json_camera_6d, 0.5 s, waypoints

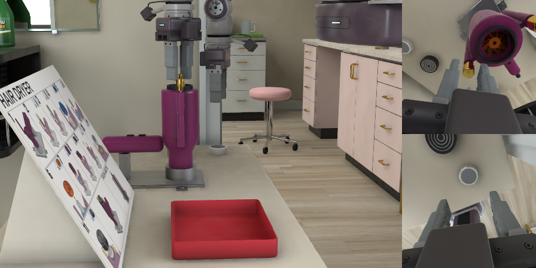R 44 -98 1537, 0 98 20, 20 -19 96, 62. L -49 -133 1318, 0 98 19, -72 13 -68, 30. Base. Camera 361, 0 -98 -20
{"right": {"position": [0.044, -0.098, 1.537], "rotation": [-0.980, -0.037, 0.195, 0.198, -0.193, 0.961], "gripper": 0.062}, "left": {"position": [-0.049, -0.133, 1.318], "rotation": [0.696, 0.138, -0.704, -0.718, 0.134, -0.683], "gripper": 0.030}, "base": [0.000, 0.000, 0.000]}

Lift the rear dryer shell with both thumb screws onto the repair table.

{"right": {"position": [0.043, -0.106, 1.533], "rotation": [-0.990, -0.022, 0.137, 0.138, -0.193, 0.971], "gripper": 0.094}, "left": {"position": [-0.047, -0.163, 1.305], "rotation": [0.696, 0.138, -0.705, -0.718, 0.134, -0.683], "gripper": 0.030}, "base": [0.000, 0.000, 0.000]}
